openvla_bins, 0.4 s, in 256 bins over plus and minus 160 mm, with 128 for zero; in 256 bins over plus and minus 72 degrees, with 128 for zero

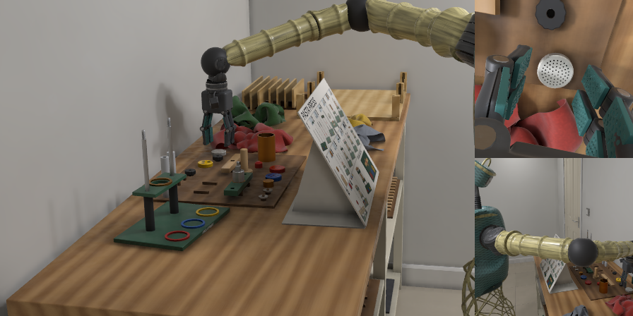R -56 -58 2338, 3 96 28, -93 -8 37, 56. Base. Camera 643, -4 -96 -27

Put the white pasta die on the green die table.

128 144 134 128 128 128 127 128 128 128
